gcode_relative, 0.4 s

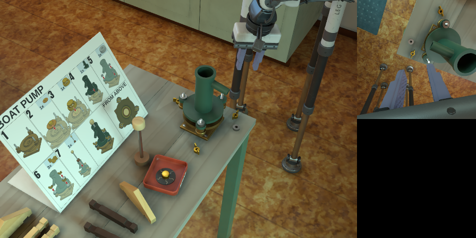R 641 -80 1021, 0 -10 -99, 36 -93 10, 34. Camera 1557 1 1787, -65 -19 -74, -29 96 0

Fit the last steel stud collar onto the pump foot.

G91 G1 X0.9 Y-1.3 Z-90.6 A1.9 B4.7 C39.3 S33.8
